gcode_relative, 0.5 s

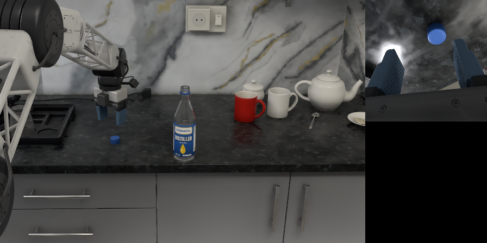R 1066 -171 82, 0 0 -100, -55 -83 0, 65. Camera -432 -342 723, 92 -4 -40, -3 -100 1

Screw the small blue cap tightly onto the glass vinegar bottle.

G91 G1 X-0.5 Y-0.1 Z-5.9
